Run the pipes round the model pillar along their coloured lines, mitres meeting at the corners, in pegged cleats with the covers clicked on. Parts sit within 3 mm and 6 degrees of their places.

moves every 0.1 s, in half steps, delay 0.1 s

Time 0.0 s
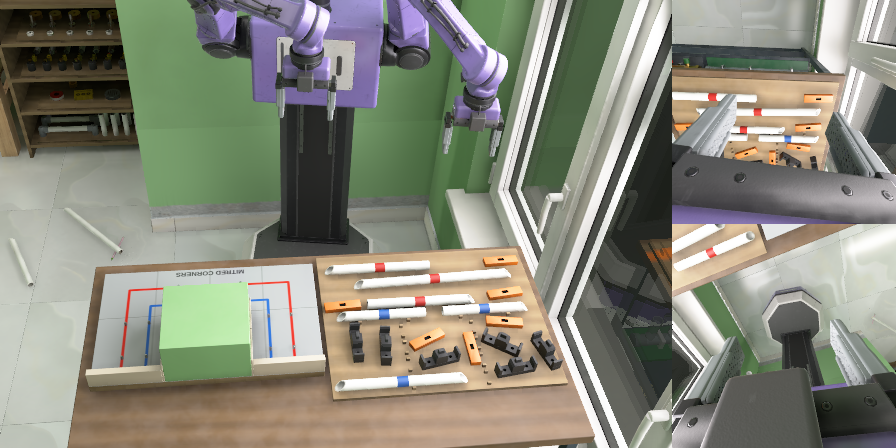C544 R493745587500600500400500504094e436705648 L585769591500600500600500496094e543695662

hold
E506510
E519531
E533554
E539564
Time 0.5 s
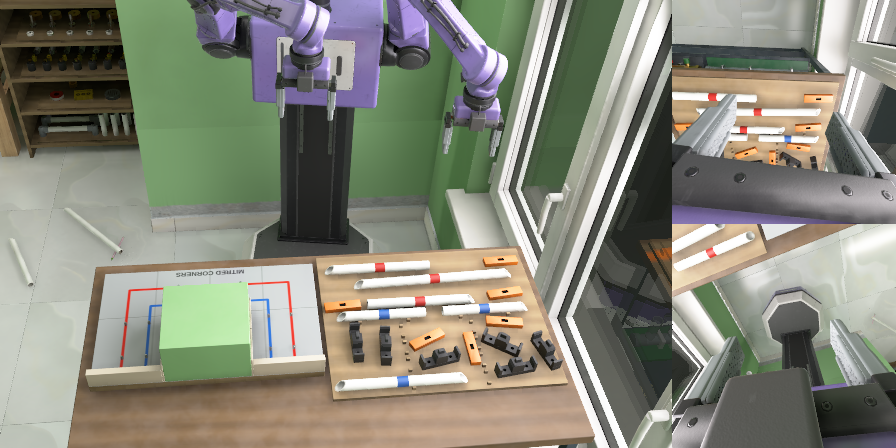C544 R493745587500600500400500504094e436705648 L585769591500600500600500496094e543695662

E532552
hold
hold
hold
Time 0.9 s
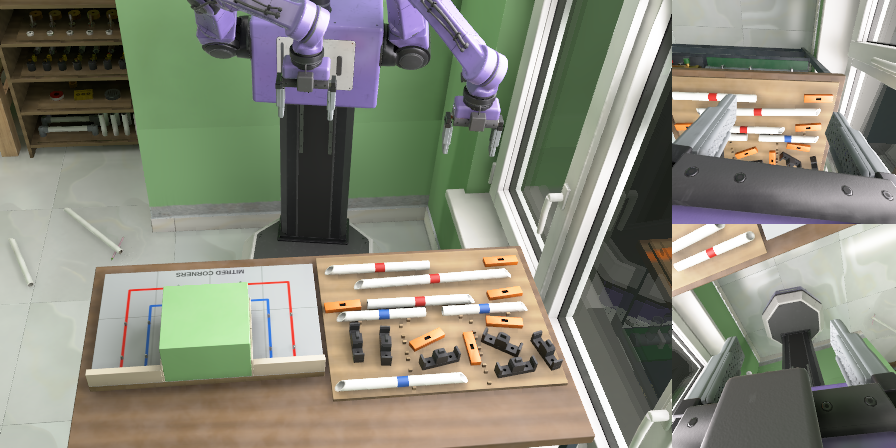C544 R493745587500600500400500504094e436705648 L585769591500600500600500496094e543695662

hold
hold
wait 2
B504500497
B514500490
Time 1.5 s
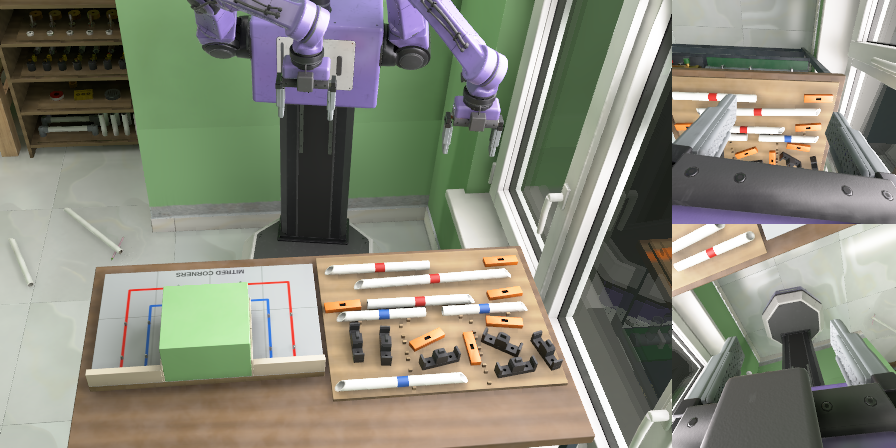C544 R493745587500600500400500505094e436705648 L585768591500600500600500496094e543695661

B527500480
B539499471
R494506487 L494504487 B550498463
B558498458
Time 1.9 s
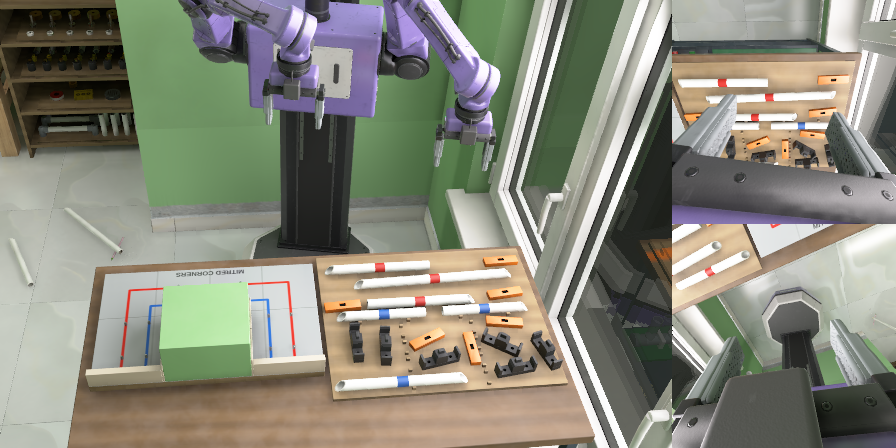C544 R482745573500600500401500512094e430705638 L574768570500600500599500488094e538695643

B564498456
L498500499 B566497453
B566497452
B563497455
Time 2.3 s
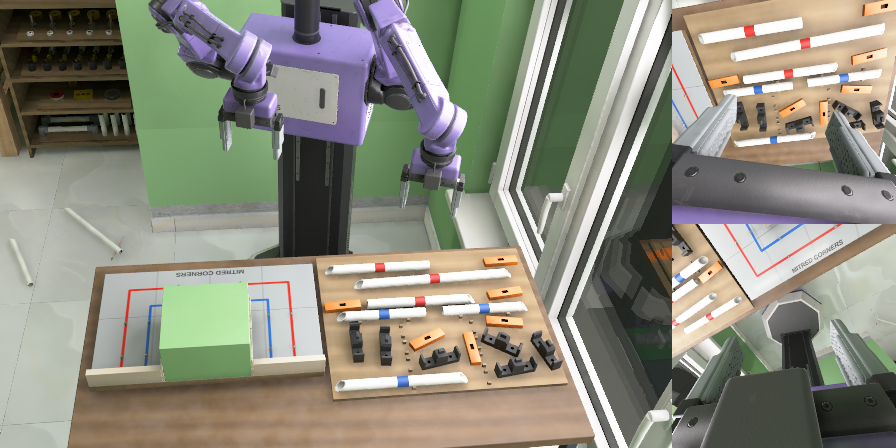C544 R461745549500600500403500526094e418705621 L551769533500600500597500475094e525695611

B558498460
B549498465
B539499472
B527499480
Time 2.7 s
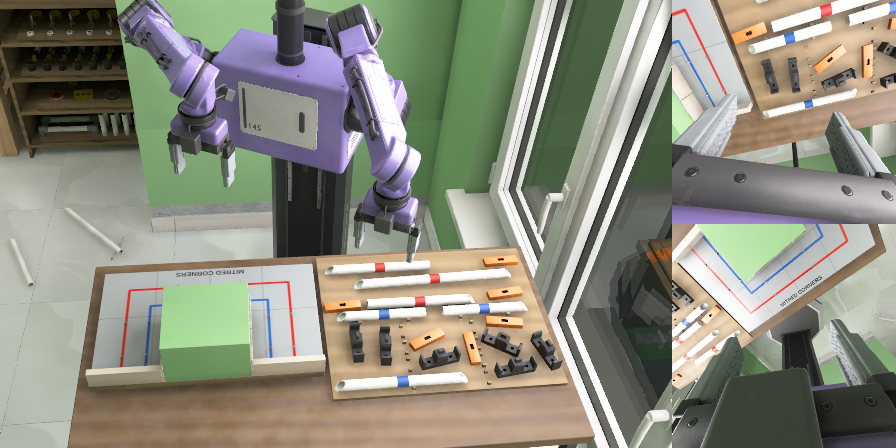C544 R441745532500600500407500536094e407705608 L530769506500600500594500465094e513696587

B515499490
R506496506 L506496506 B504500492
B499500483
L504498506 B499500465
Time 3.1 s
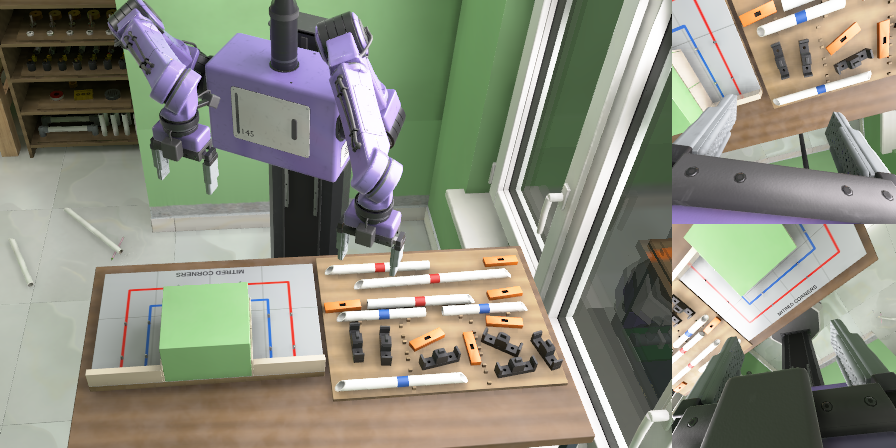C544 R437745531500600500408500539094e405705608 L524769502500600500592500461094e510695583

R496500502 L496500502 B500500448
B500500437
R490502498 B500500431
L498498502 B500500431
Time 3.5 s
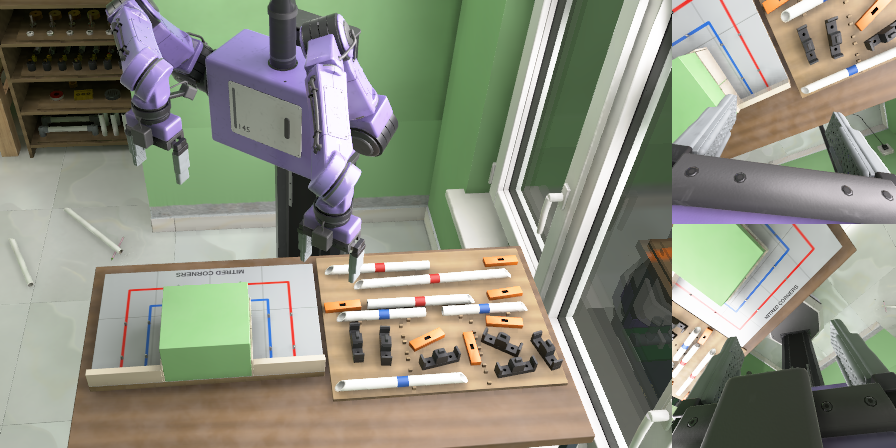C544 R417745541500600500416500554094e400705622 L499769498500600500584500446094e499695580

B500500436
L502498502 B500500446
R502500500 B500500460
B500500477
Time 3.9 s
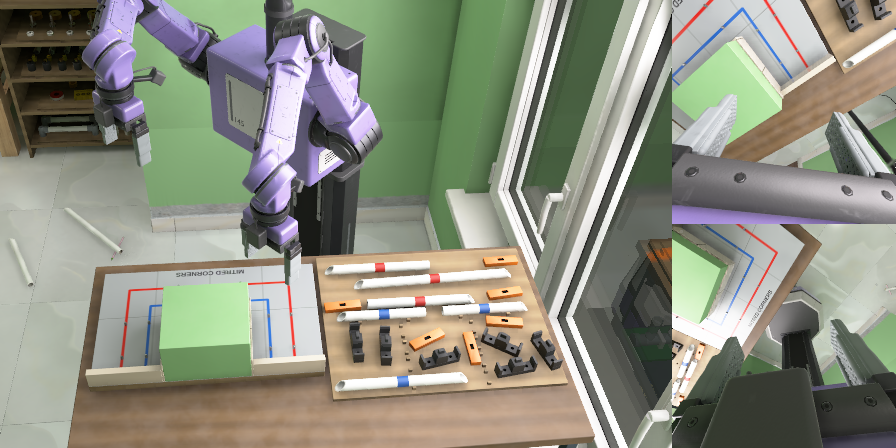C544 R402745554500600500426500567094e397705636 L475768498500600500575500433094e488695578

R503500497 L504502499
L508500499
R506500498
hold
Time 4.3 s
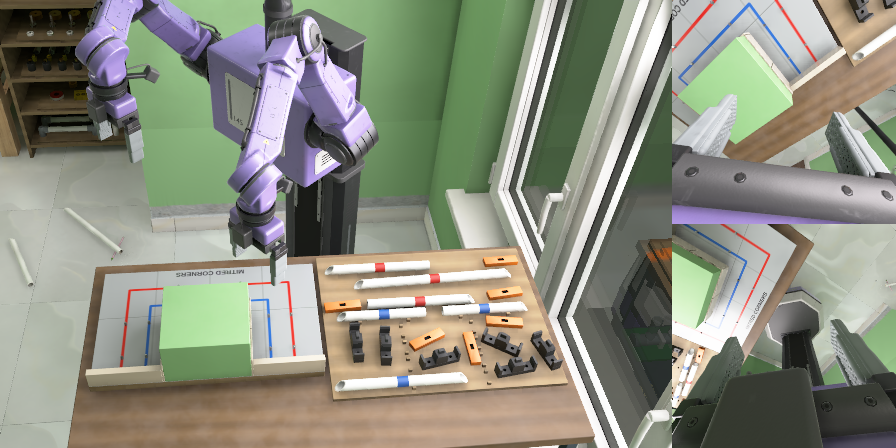C544 R401745554500600500427500568094e397705637 L474769498500600500574500432094e488695578

L498500501
R498500501
hold
hold
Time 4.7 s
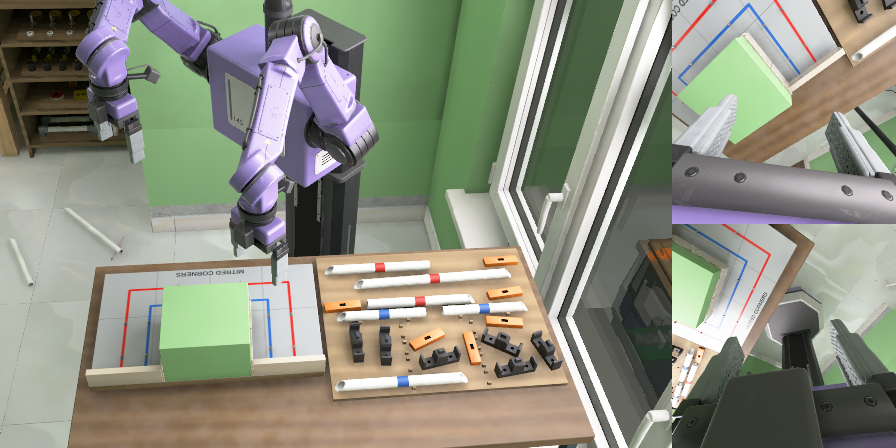C544 R401745554500600500426500568094e397705637 L474769498500600500574500432094e488695578

hold
L499502503
L495506506504498499500
L493512511506494498500e503500491
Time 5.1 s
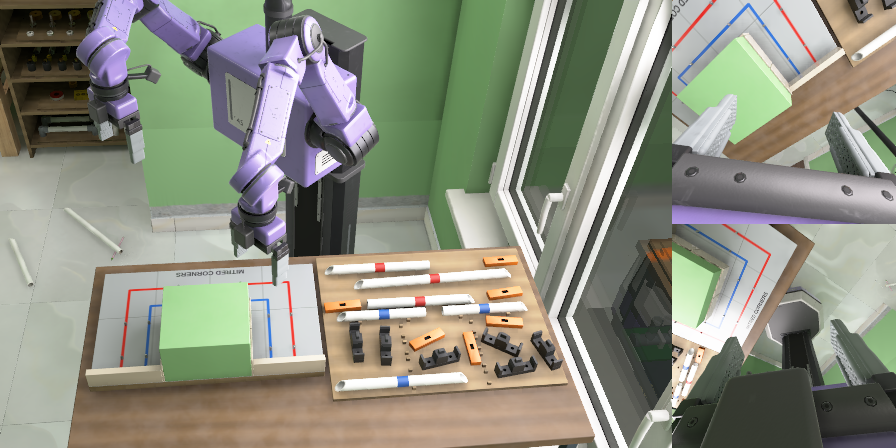C544 R401745554500600500426500568094e397705637 L474769498500600500574500433094e488695578

L488520516511490496500e506500486
L483530524515484495500e509500481
L477536533519480494500e509502474
L471542541522476491500e511502469
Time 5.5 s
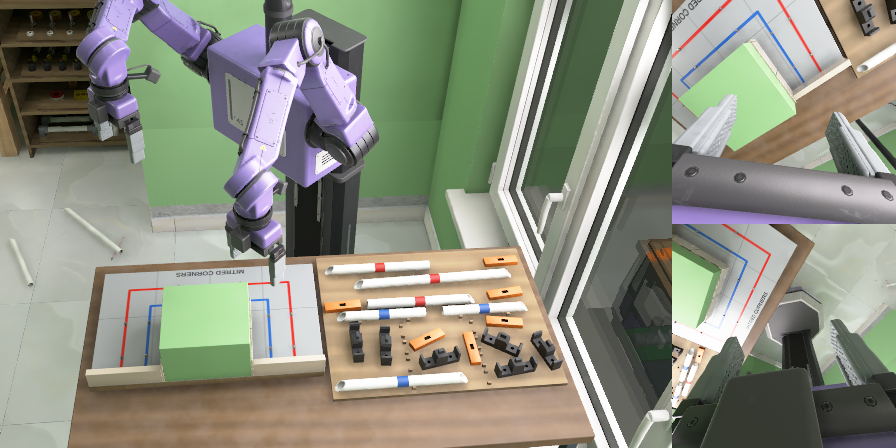C544 R401745554500600500426500568094e397705637 L471773501502600508579503438094e489696576

L467546548525474488500e514502464
L466548557527472485500e516504459
L463546562528468483500e517506455
L461544569529466478500e520508452
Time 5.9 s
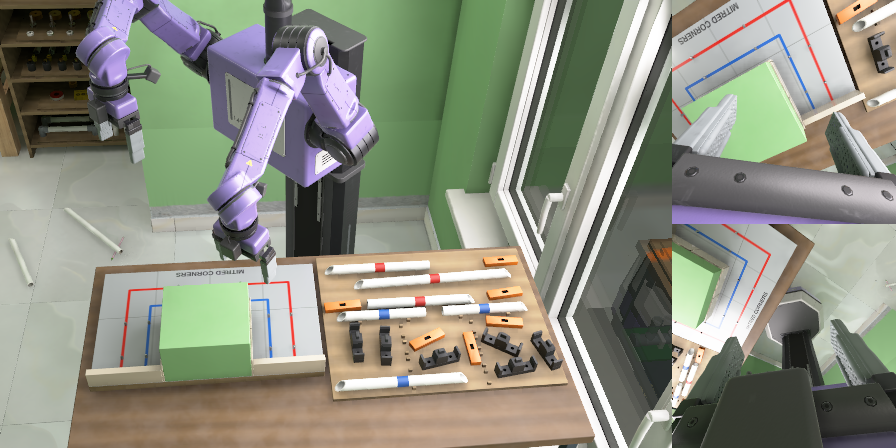C544 R401745554500600500427500568094e397705637 L466781510507597522587505452094e491696570

L460538573528464474500e523510447
L460532578524464469500e526512443
L460524580521464466500e527514441
L463518581518466463500e529518438
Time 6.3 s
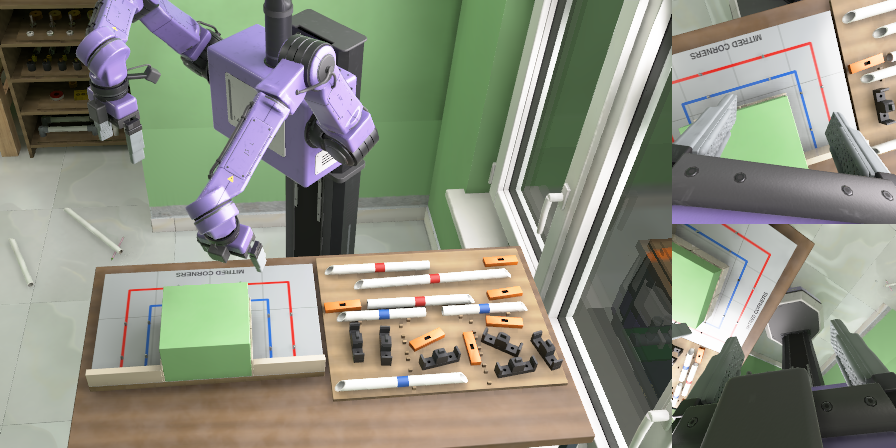C544 R401745554500600500427500568094e397705637 L459786522516591538595495470094e494698561

L467510582513470460500e532522435
L472504582508474458500e533528433
L479498580499482458500e536536428
L486496576493494458500e536544422
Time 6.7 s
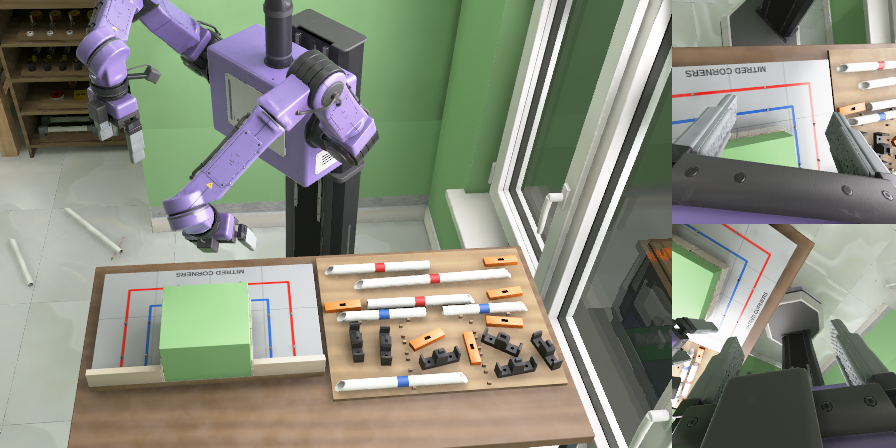C544 R401745554500600500427500568094e397705637 L454788535530583546595475483094e499702551

L494496567487508464500e535554418
L497500558484520476500e532564416
L497502545482528489500e531574419
L494502535482530502500e532580423
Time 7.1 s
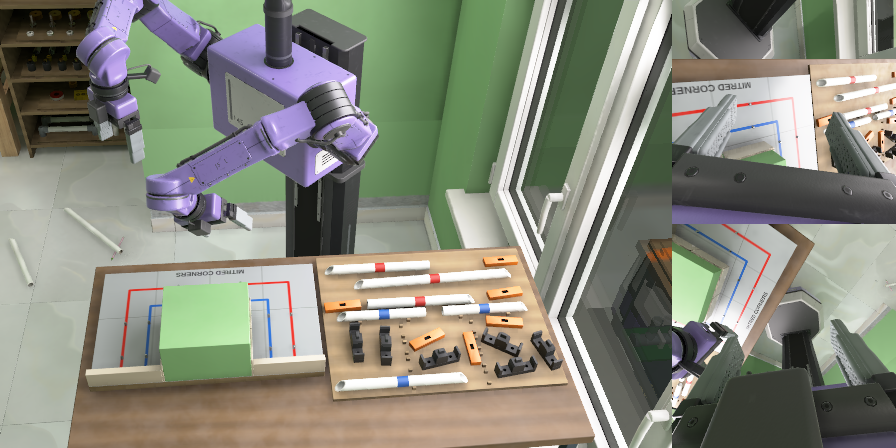C544 R401745554500600500427500568094e397705637 L454788544546580538589459480094e503708541

L489498524481526512500e533584427
L484494516481520521500e538586434
L482488504482512529500e540586441
L481484493481504533500e545584450
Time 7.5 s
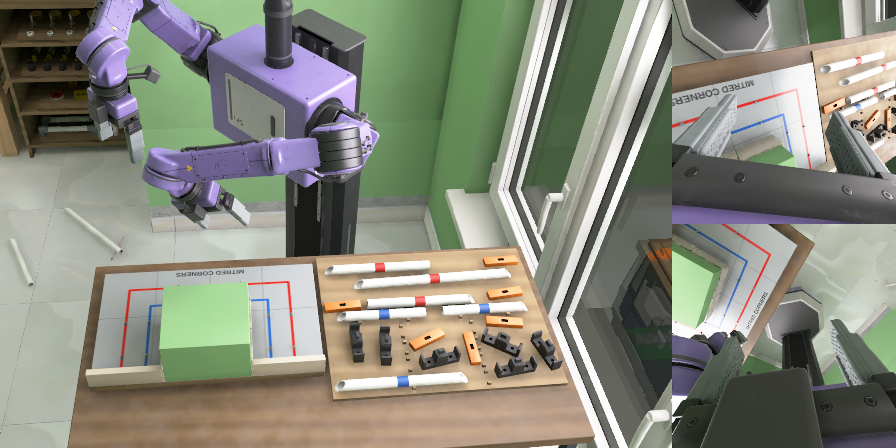C544 R401745554500600500427500568094e397705637 L452787548544587522588463471094e510725527

L484478482482496535500e547580458
L487476473482490535500e548576466
L491472465482484535500e546572473
L494472460481480533500e548560481
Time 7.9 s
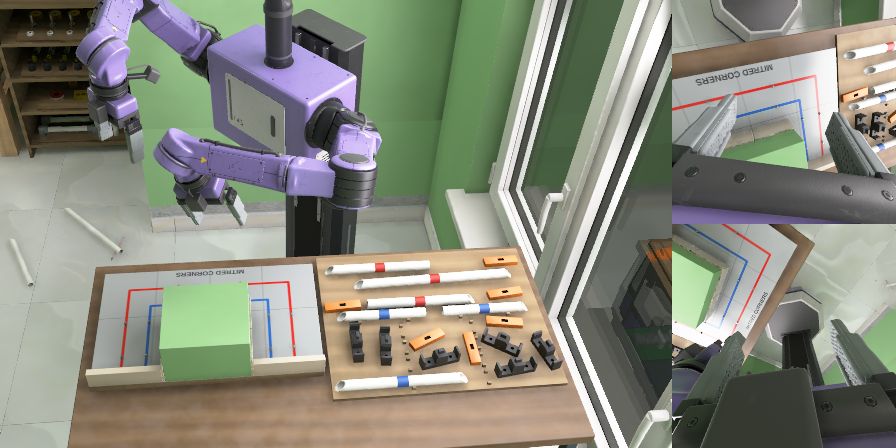C544 R401745554500600500427500568094e397705637 L449784544525596513595478478094e517737521

L497472457482478531500e546552486
L501474458483478526500e541542491
L504476459484480522500e534538494
L507478462487480519500e530532497
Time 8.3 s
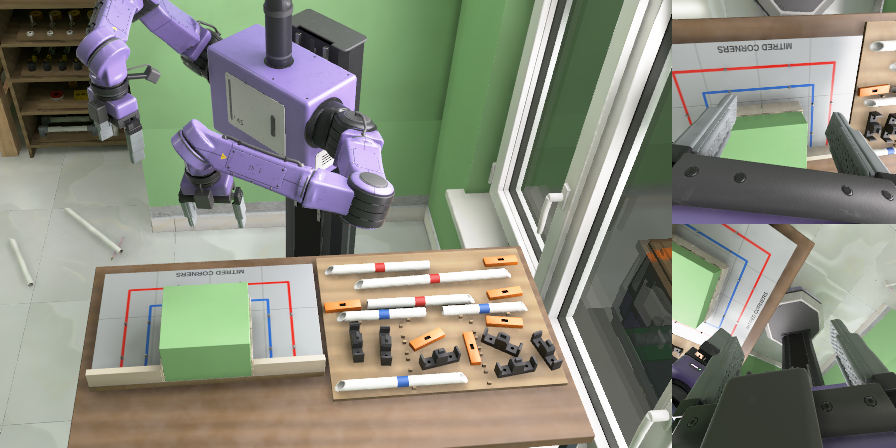C544 R401745554500600500427500568094e397705637 L449779538508599506599492491094e524745519

L507482468488484516500e527526498
L505486477491486511500e523516499
L503490484e512514498
L501494491497494503500e508506499
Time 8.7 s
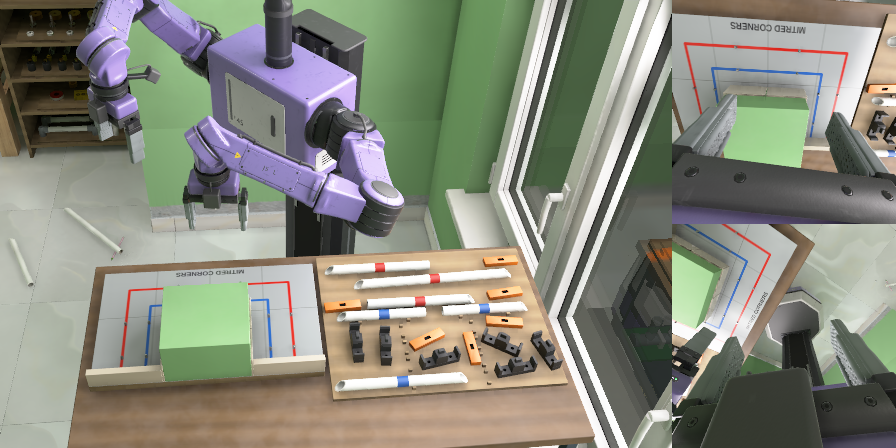C544 R401745554500600500427500568094e397705637 L450777533501600500600499499094e528748518

hold
hold
hold
R489504524500516500500 L520510483e527500504
R474510550500532500500 L541522464e554500510
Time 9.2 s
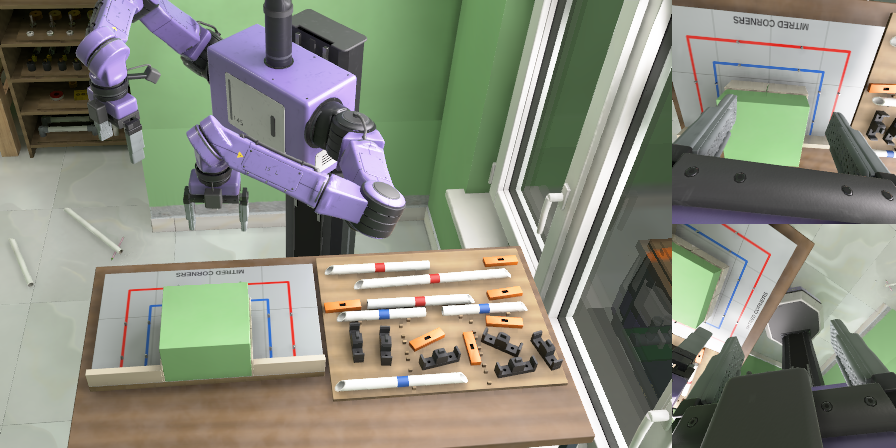C544 R401745554500600500427500568094e397705637 L450777533500600500600500501094e529748518

R454518588500556500500 L572538435e588514518
R442522615500574500500 L594550418
R433526634500588500500 L615560407
R429528642500594500500 L627564405500502500460
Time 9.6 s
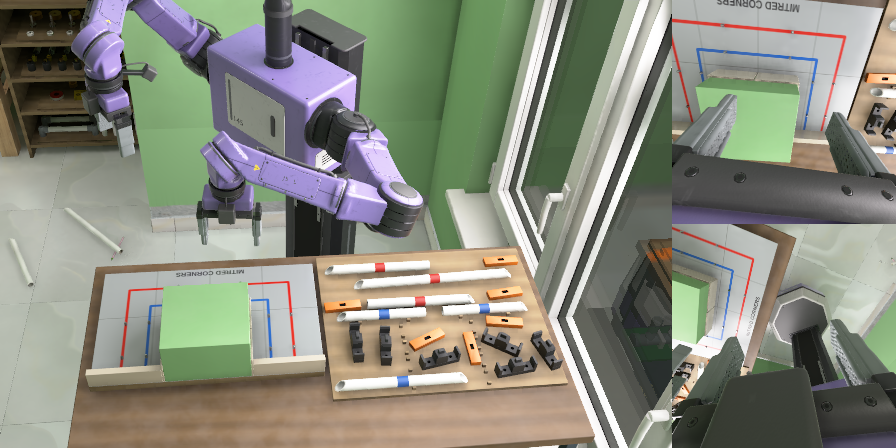C544 R394748568500600499451500587094e388702654 L461783522500600500600500501094e544752522

R427530647502596499500 L638566412500502500460
R427530647502598499500e443536644 L643568421499500498460
R426532649502598499500e429568640 L651568433497500499479
R425532647502598499500e423596634 L655566445
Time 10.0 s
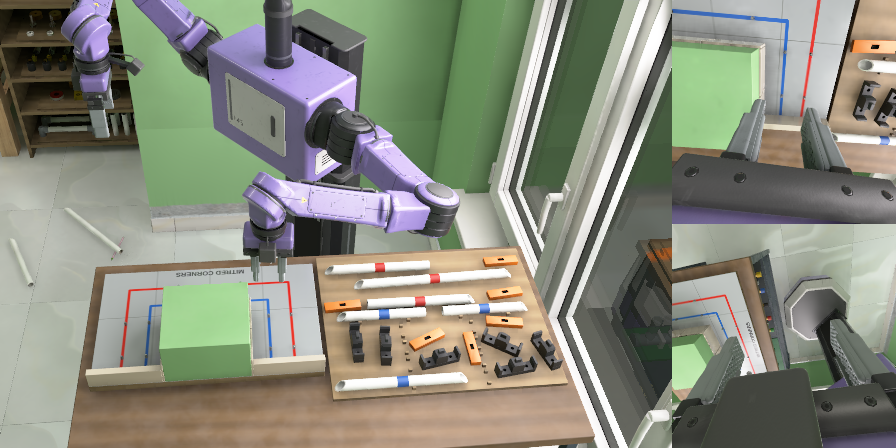C544 R382752590500600499502501600094e379706677 L483793509499600501600501500033e564758533

R424530644502596499500e431612627 L659566458
R428528636502592499500e446616616 L662566470e591516610
R442524615503576501500e464602593 L665568484e581516617
R456518587503558501500e477580568 L666566494
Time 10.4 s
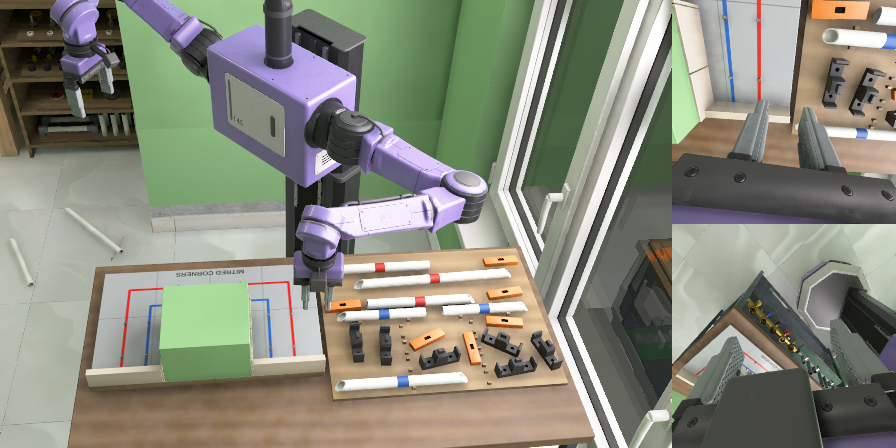C544 R371757613500600499551501586094e369724697 L508804502499600500600501500033e579762550

R473512555503536501500 L662566501
L649566507
L611566507
L569562506
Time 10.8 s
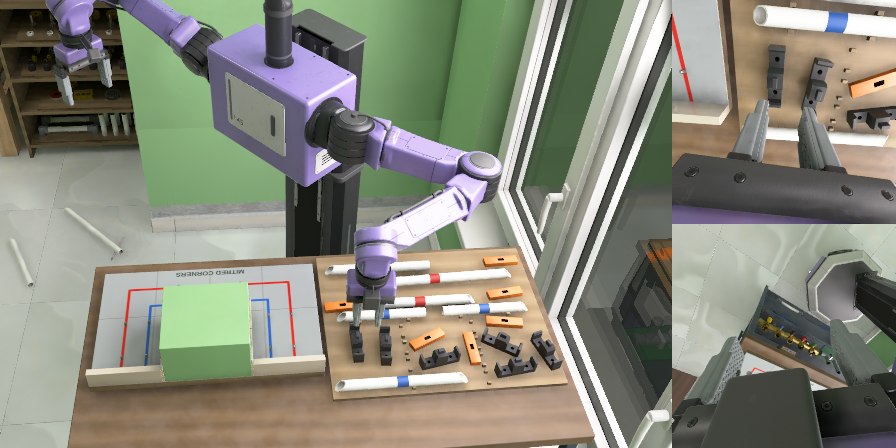C544 R366759622500600499567501574094e368730702 L533815502499600500600501500033e587765568

L532544501
L511524501
hold
hold
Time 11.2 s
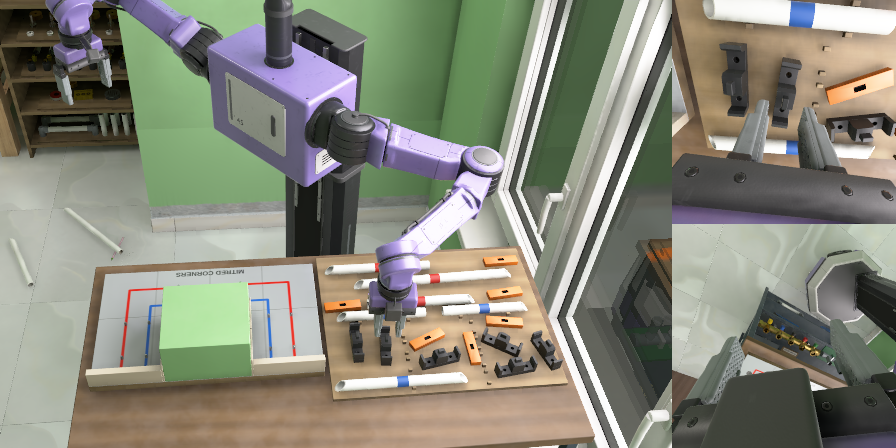C544 R366759622500600500568500574094e368730702 L539822502500600500600500500033e588766571

hold
hold
L500516500
L500532500e497512497
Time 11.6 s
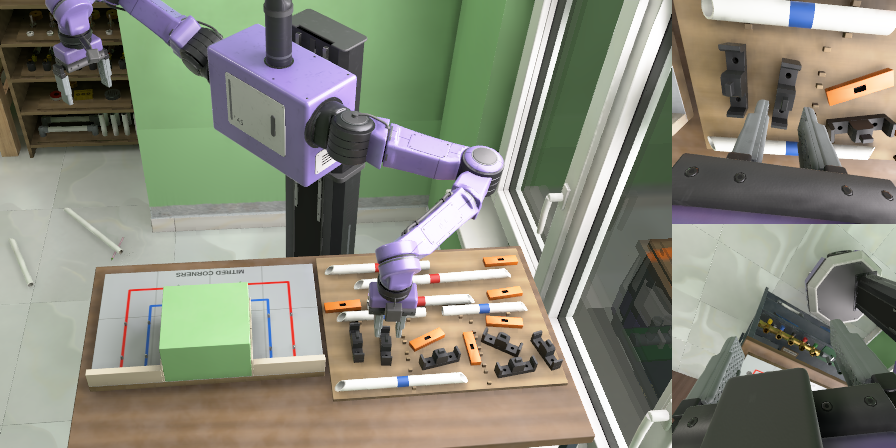C544 R366759622500600500568500574094e368730702 L539822502500600500600500500033e588766571

L501548502e497516499
L501552502502500499500e497518497
L501552504e497514497
L501544502e500508500
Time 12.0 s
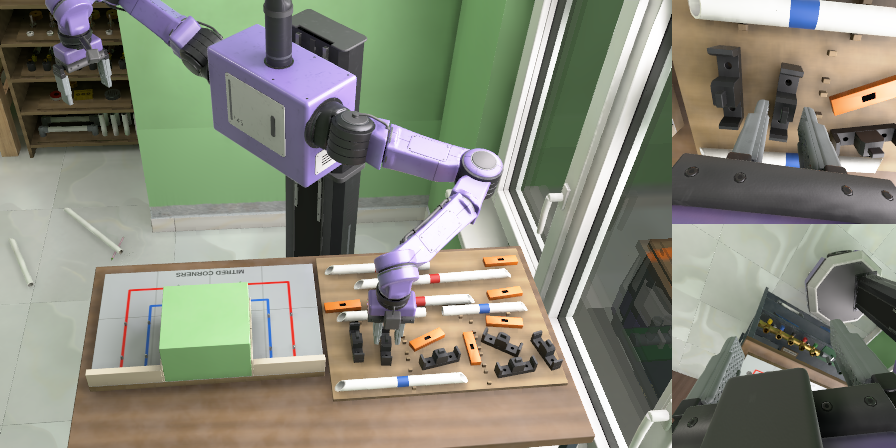C544 R366759622500600500568500574094e368730702 L539829502500600500600500500033e588768571

L501530502
hold
hold
L500502500500500500467
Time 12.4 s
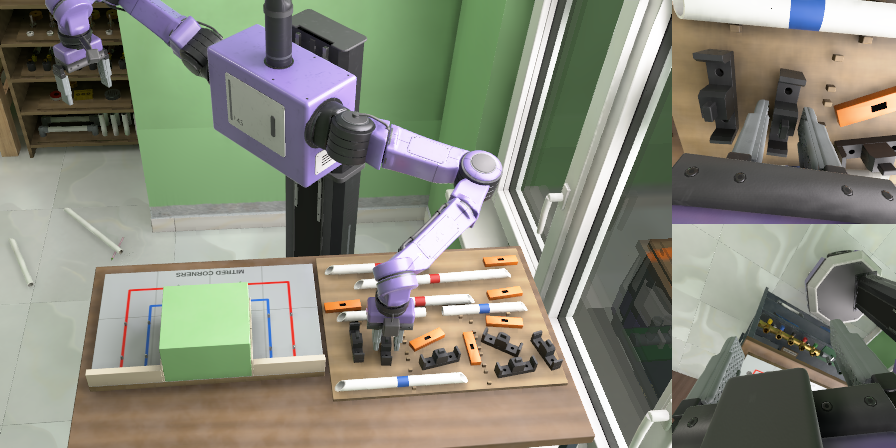C544 R366759622500600500568500574094e368730702 L539834503500600501600500500033e588769570

hold
hold
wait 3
L498472501
L494440500
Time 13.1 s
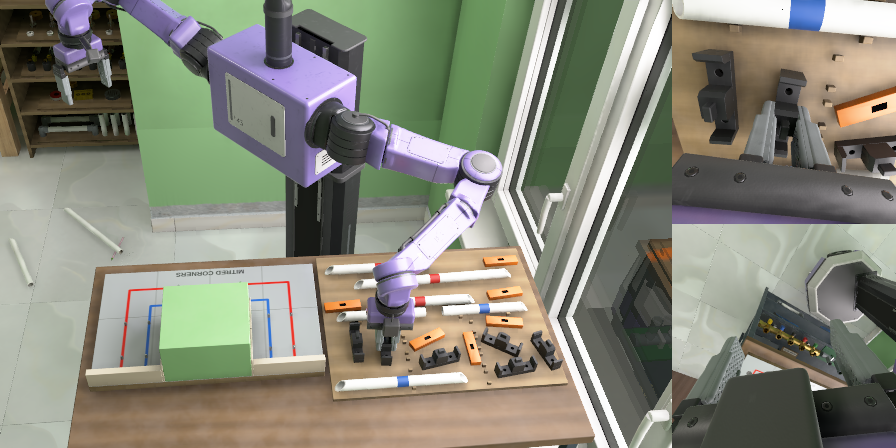C544 R366759622500600500568500574094e368730702 L539834503500600501600500500021e588769570

L475398500
L449374499500498500500
L407378498
L371398497500496500500
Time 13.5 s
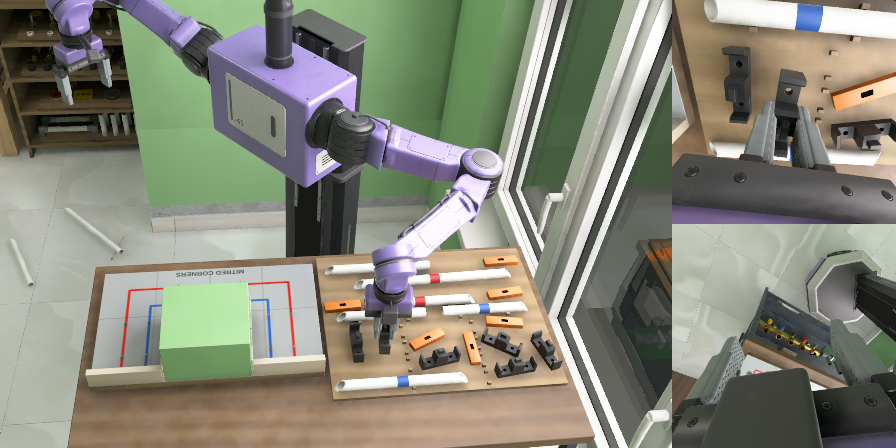C544 R366759622500600500568500574094e368730702 L535818503500600500600500501021e587765566

L343426499500496500500
L328448506500496500500
L323460518501496502500
L321466531501496502500
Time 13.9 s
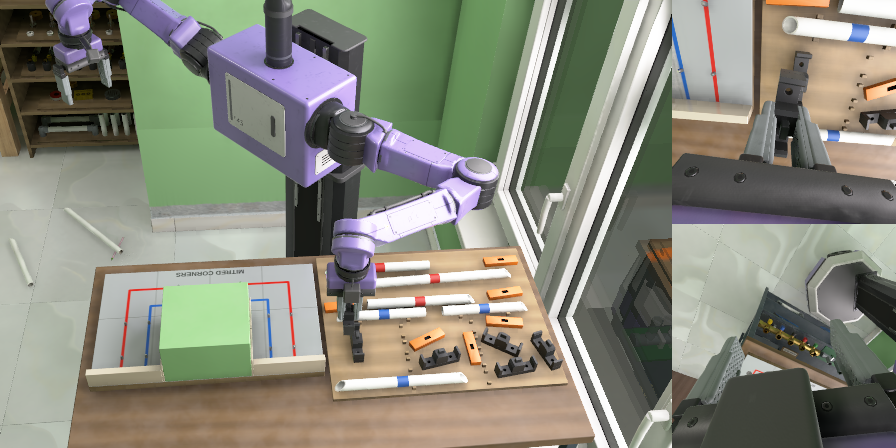C544 R366759622500600500568500574094e368730702 L511806502501600500600499503021e577760547

L325468545499496503500
L327468557499496503500
L329468564499494503500
L331468570
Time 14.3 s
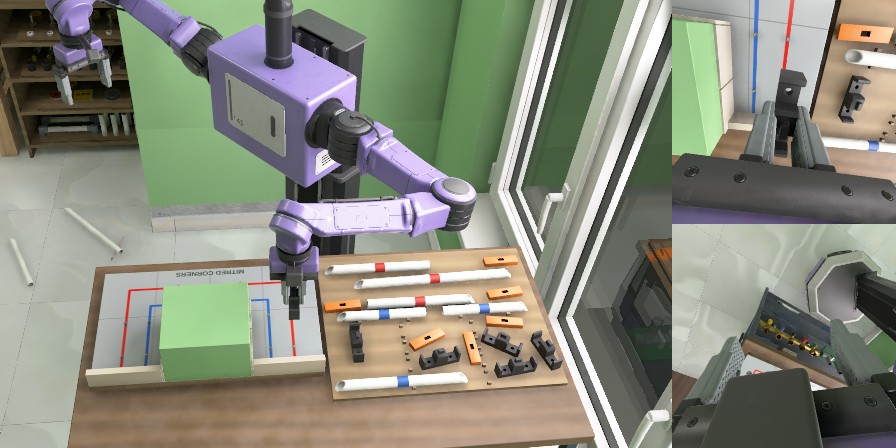C544 R366759622500600500568500574094e368730702 L483801509500600500600500505021e560759530

L334470571500494500500
L334470573
L336474573500496500500e339470454
L338480572499496503500e340472471
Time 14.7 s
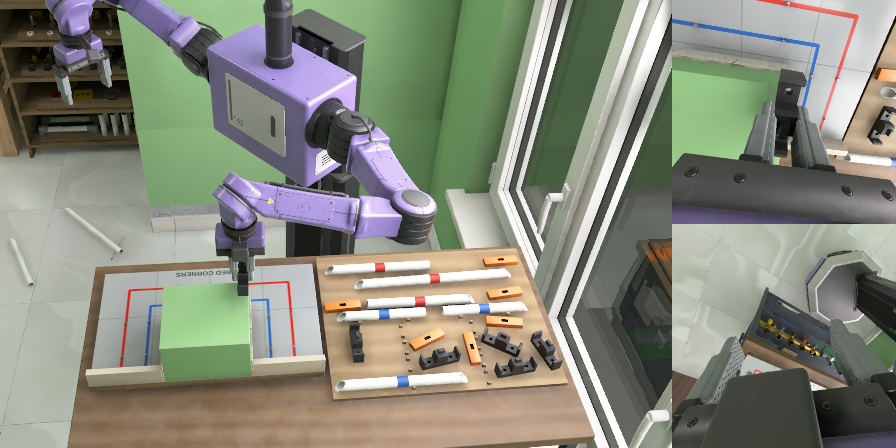C544 R366759622500600500568500574094e368730702 L456796520501600500600499508021e535754519

L349500567e350486484
L364522560499496503500e360502496
L391552547
L417576537
